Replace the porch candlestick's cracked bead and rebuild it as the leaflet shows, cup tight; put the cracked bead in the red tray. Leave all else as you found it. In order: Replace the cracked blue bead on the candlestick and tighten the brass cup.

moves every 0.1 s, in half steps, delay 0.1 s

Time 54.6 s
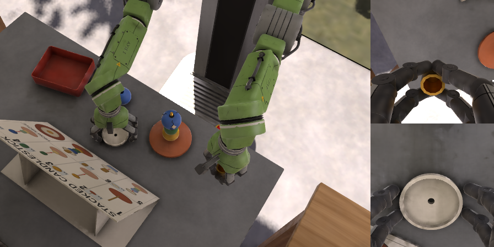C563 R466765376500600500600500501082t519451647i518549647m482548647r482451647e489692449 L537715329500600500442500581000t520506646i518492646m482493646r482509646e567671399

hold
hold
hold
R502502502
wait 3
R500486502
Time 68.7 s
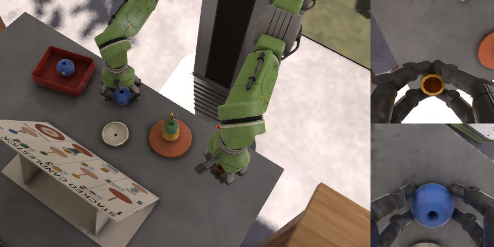C563 R469762408500600500600500501041t519472646i518529646m482530647r482471646e496703480 L537715329500600500442500581000t520506646i518492646m482493646r482509646e567672399

Rt500506499r500511498
Ri500492498m500489497
Rr500511497
hold
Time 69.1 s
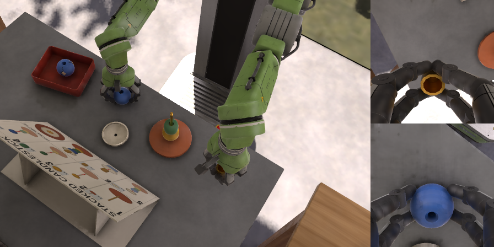C563 R469762408500600500600500501037t519473646i518526645m482528646r482472646e496703480 L537715329500600500442500581000t520506646i518492646m482493646r482509646e567671399

Rr500512497
R500498502
R500488502
R502474500
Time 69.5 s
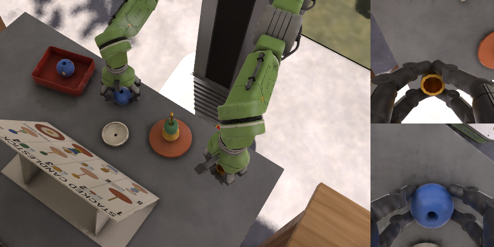C563 R469762408500600500600500501037t519473646i518526645m482528646r482472646e496703480 L537715329500600500442500581000t520506646i518492646m482493646r482509646e567671399

R513454491
R527436480
R542426465
R552428457
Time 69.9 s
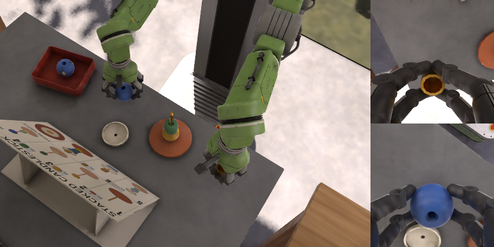C563 R472751405500600500600500501037t519473646i518526645m482528646r482472646e497699479 L537715329500600500442501581000t520506646i518492646m482493646r482509646e567671399

R556430454
R556428454
R556426454
R556428454
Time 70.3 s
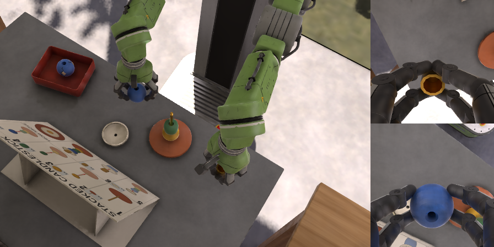C563 R484735394500600500600500501037t519473646i518526645m482528646r482472646e498692470 L537715329500600500442500581000t520506646i518492646m482493646r482509646e567672399

R558430453
R559436451
R564450446
R564464446
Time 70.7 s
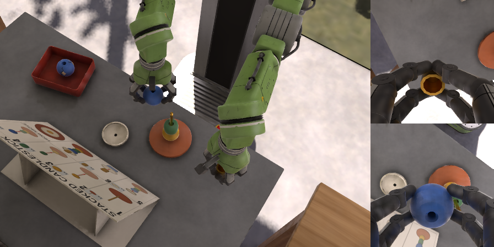C563 R496721383500600500600500501037t519473646i518526645m482528646r482472646e502682459 L537715329500600500442501581000t520506646i518492646m482493646r482509646e567672399

R556480456
R541490469498500498500
R521498485m500489498
hold
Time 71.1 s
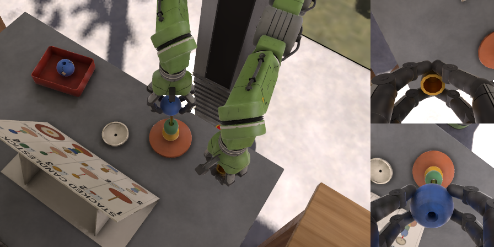C563 R507718374500600501600500501037t519473646i518526645m482528646r482472646e506676449 L537715329500600500442500581000t520506646i518492646m482493646r482509646e567672399

hold
hold
hold
hold
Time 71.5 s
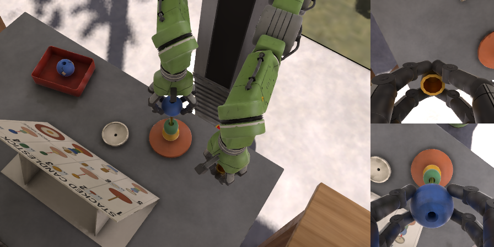C563 R507718374500600500600500501037t519473646i518526645m482528646r482472646e506677449 L537715329500600500442500581000t520506646i518492646m482493646r482509646e567672399

R498510502
R499518504
R499518504
R501514504
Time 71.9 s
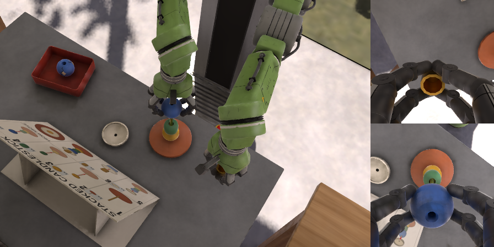C563 R507720374500600500600500501037t519473646i518526645m482528646r482472646e506678449 L537715329500600500442500581000t520506646i518492646m482493646r482509646e567672399

R499514504
R499512504
hold
hold
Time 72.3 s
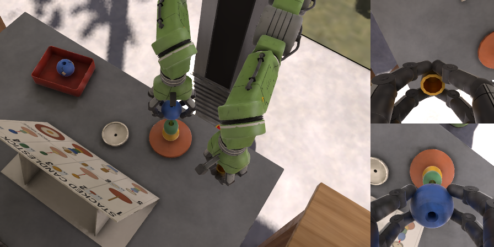C563 R507723374500600500600500501037t519473646i518526645m482528646r482472646e506680449 L537715329500600500442500581000t520506646i518492646m482493646r482509646e567672399

hold
R501516504
R501534504
R499548504
R498550502
